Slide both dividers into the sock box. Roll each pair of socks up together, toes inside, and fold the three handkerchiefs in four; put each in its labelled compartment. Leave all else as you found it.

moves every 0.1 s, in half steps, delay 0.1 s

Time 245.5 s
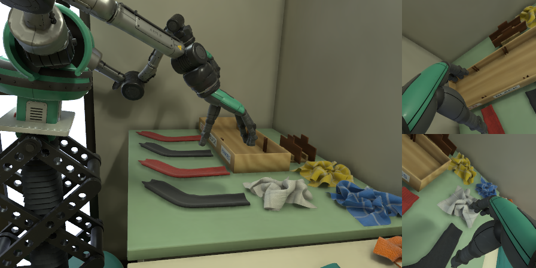C516 R521556441501600500596499528096t515488623i521606624m504606625r487607622l472604602e435478385 L506532558499600501404499472096t515512623i521394624m504394625r487393622l472396602e436544586

hold
B499498504
B498493515
B497485530
R500500497 L500498497 B495477545
B494471558
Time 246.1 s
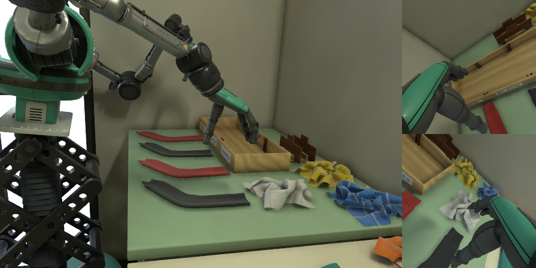C516 R524556445501600500594499533096t515488623i521606624m504606625r487607622l472604602e439478385 L503532561499600500406499467096t515512623i521394624m504394625r487393622l472396602e432544585

B493466568
B493463575
B492461579
B492461580
B492462576
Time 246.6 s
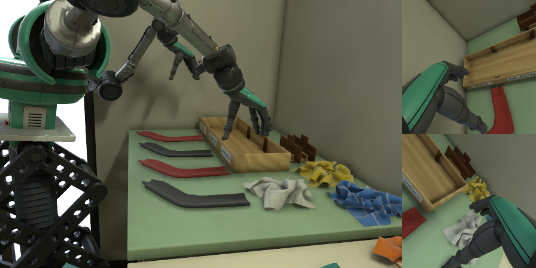C516 R536556463501600500583499555096t515488623i521606624m504606625r487607622l472604602e467478383 L487532570499600500417499445096t515512623i521394624m504394625r487393622l472396602e413544577

B493466569
B494471558
B495477545
B497484530
B498493515
